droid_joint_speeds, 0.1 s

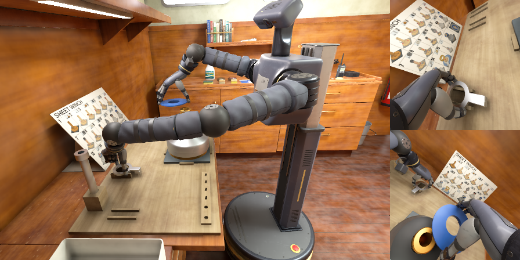R joints 107 20 -87 107 71 -93 92, 508 3 244, -1 4 -100, 100 -9 -1, 96, tips 15 -18 120, 21 110 122, 4 111 123, -13 106 122, -28 103 103. L joints 83 23 -91 36 120 -59 -57, 724 193 46, 0 0 -100, -52 86 0, 66, tips 15 -7 125, 24 -88 126, 6 -88 125, -10 -42 56, -22 -42 51. Torso joints 642. Base. Camera 454 867 510, -4 -90 -43, -100 6 -4

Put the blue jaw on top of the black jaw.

[0.16, -0.49, 0.01, 0.05, 0.10, -0.28, 0.50, 0.00, 0.000, 0.000, 0.000, 0.000, 0.000, 0.000, 0.000, 0.000, 0.000, 0.000, 0.000, 0.000, 0.000, 0.000, 0.000, 0.00, -0.01, 0.00, -0.01, 0.00, 0.00, 0.00, 0.46, 0.000, 0.000, 0.000, 0.000, 0.000, 0.000, 0.000, 0.000, 0.000, 0.000, 0.000, 0.000, 0.000, 0.000, 0.000, 0.002, 0.000, 0.000, 0.00]
